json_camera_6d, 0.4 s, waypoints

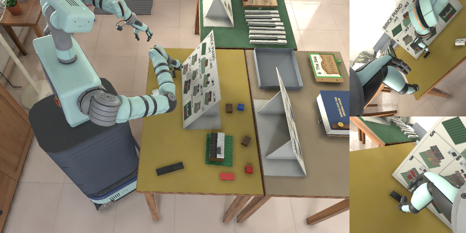R -4 -258 1546, -8 35 93, 99 -6 11, 13, tips 14 21 91, 14 58 92, 5 37 63. L -167 -411 1479, 0 52 85, -100 -4 3, 39, tips 12 -13 104, 18 -65 105, 3 -65 105. Base. Camera 2014, 0 -52 -86
{"right": {"position": [-0.004, -0.258, 1.546], "rotation": [-0.096, -0.933, 0.346, 0.992, -0.061, 0.109], "gripper": 0.013, "thumb": [0.014, 0.021, 0.091], "index": [0.014, 0.058, 0.092], "middle": [0.005, 0.037, 0.063]}, "left": {"position": [-0.167, -0.411, 1.479], "rotation": [-0.053, 0.854, -0.518, -0.999, -0.045, 0.028], "gripper": 0.039, "thumb": [0.012, -0.013, 0.104], "index": [0.018, -0.065, 0.105], "middle": [0.003, -0.065, 0.105]}, "base": [0.000, 0.000, 0.000]}

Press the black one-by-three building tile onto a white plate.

{"right": {"position": [-0.003, -0.256, 1.551], "rotation": [-0.096, -0.936, 0.339, 0.992, -0.062, 0.109], "gripper": 0.013, "thumb": [0.014, 0.021, 0.091], "index": [0.014, 0.057, 0.092], "middle": [0.005, 0.037, 0.063]}, "left": {"position": [-0.167, -0.411, 1.479], "rotation": [-0.053, 0.855, -0.517, -0.999, -0.045, 0.028], "gripper": 0.039, "thumb": [0.013, -0.013, 0.104], "index": [0.018, -0.065, 0.105], "middle": [0.003, -0.066, 0.105]}, "base": [0.000, 0.000, 0.000]}
